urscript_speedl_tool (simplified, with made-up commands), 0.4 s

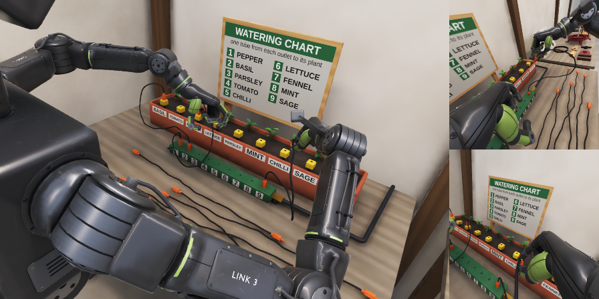R 223 420 679, -31 83 46, 38 -34 86, 3, tips 15 32 124, 17 55 125, 7 45 63, -10 43 56, -22 42 51. L -9 434 737, 16 90 -42, -96 4 -27, 26, tips 16 -18 106, 16 -75 108, 6 -43 74, -10 -40 66, -21 -39 59. Base. Camera 664, 4 56 83, 100 -8 0

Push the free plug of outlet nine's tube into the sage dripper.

right: speedl(in_tool([-0.100, 0.162, 0.027, 0.21, -0.16, 0.68]), a=5)
right: rq_move(255)
right: set_thumb([0.001, 0.019, -0.007])
right: set_index([0.004, -0.019, -0.008])
right: set_middle([0.000, 0.000, 0.000])
right: set_ring([0.000, 0.000, 0.000])
right: set_little([0.000, 0.000, 0.000])
left: speedl(in_tool([-0.002, 0.000, -0.001, 0.00, 0.00, 0.00]), a=5)
left: rq_move(185)
left: set_thumb([0.000, 0.000, 0.000])
left: set_index([0.000, 0.000, 0.000])
left: set_middle([0.000, 0.000, 0.000])
left: set_ring([0.000, 0.000, 0.000])
left: set_little([0.000, 0.000, 0.000])
set_base([0.000, 0.000, 0.000])
